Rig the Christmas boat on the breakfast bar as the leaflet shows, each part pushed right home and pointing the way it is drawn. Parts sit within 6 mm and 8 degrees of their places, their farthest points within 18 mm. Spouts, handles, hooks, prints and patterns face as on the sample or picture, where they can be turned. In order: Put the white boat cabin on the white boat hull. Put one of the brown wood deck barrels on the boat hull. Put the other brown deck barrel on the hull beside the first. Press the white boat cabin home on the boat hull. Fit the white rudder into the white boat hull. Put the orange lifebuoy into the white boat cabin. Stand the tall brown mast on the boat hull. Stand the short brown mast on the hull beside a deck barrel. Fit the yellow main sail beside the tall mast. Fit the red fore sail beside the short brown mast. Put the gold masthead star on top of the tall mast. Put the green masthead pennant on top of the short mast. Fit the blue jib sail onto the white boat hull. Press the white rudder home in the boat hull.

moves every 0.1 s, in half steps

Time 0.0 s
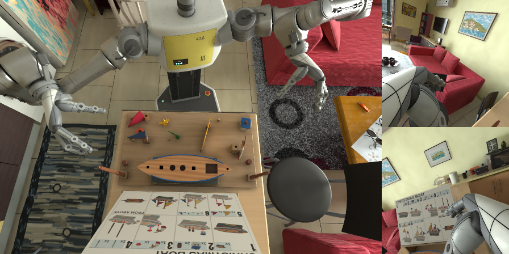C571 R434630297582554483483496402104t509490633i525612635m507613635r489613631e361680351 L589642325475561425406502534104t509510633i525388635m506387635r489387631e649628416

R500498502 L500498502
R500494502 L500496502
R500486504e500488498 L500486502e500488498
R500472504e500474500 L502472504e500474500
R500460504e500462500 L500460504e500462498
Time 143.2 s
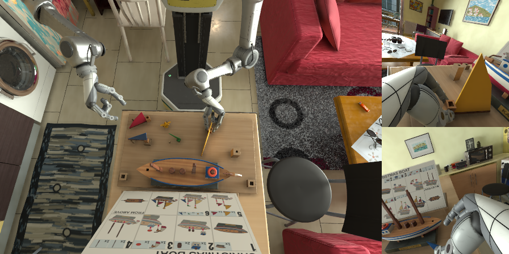C571 R438659324571564472464500407028t514520634i516582635m506547580r489544571e355629431 L526713325480564426404501527004t516465634i518437635m507452574r490457565e573709424

L500474502500492500500t502479492i503521491m500500497r500499497
L500466502500484500500t502482494i502519493m500500497r500499497
L500464498500474500500t502481494m500500497r500499497
L499464494498468500500t502481494m500500497
L498468492500464500500t502477492i504523490m500500497r500499499e439478461
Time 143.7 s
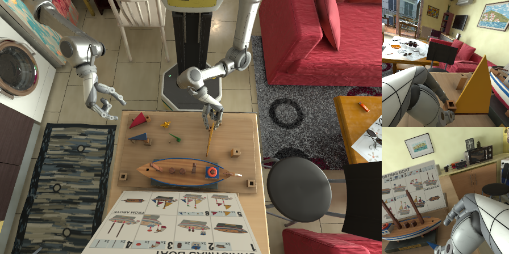C571 R438659324571564472464500407028t514520634i516582635m506547580r489544571e355629432 L526704324495564423400500507005t516466634i517437636m507452569r489455561e563707419

L499468488500464500500t503477492i504521491m500499498r499499499e437472460
L501472485500464498500t503478493i504520492r499498499e430472466
L500480484500464498500t502479493i503519492m500499499
L501492479500464500500t502480494i502518493e431470472
L503506477500468500500t502480494e435470479
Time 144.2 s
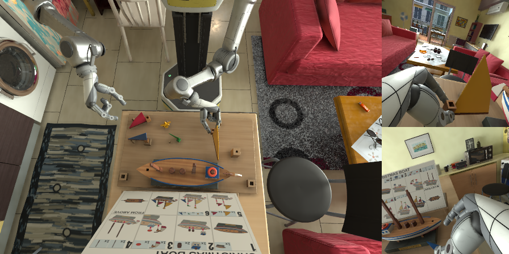C571 R438659324571564472464500407028t514520634i516582635m506547580r489544571e355629431 L526700319521564426404501474006t516466634i517437635m507451567r489453560e546700410

L503524479500476500500t502480494e458476481
L504538483498486500500t503476492i504522491e487482481
L505542488498494500500t503472489i505526488e504490484
L504538493t504468487i506530486e511494487
L504528499t505465484i507533482e512496489
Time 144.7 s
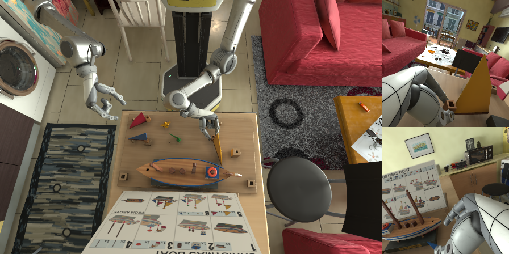C571 R438659324571564472464500407028t514520634i516582635m506547580r489544571e355629431 L527709315528563428407501464006t516466634i517437635m507451567r489453560e542696406

L502514501t505462482i508536480e508496492
L500504502t505463483e502496493
Lt504471488i506529486m500500499r500500499
Lt503479492i504521491
Lt502481494i503518493
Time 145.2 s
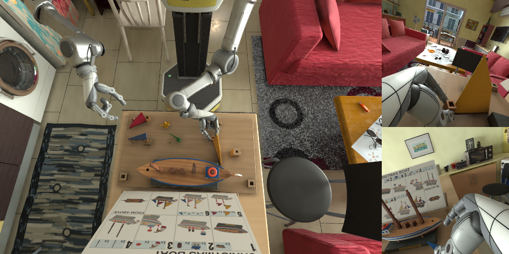C571 R438659324571564472464500407028t514520634i516582635m506547580r489544571e355629432 L527711315528563428406501465006t516466634i518437635m507451567r489453559e544696406

L503498503t502484495i503516494
L503500503t502488497i502512496m500500501r500500501
L503502503496500501500t501490497i501509497
L501504504494498499500t501492498i500507498e505498495
L501506504492498500500t501493498i500506498m500501501r500501501e509498494
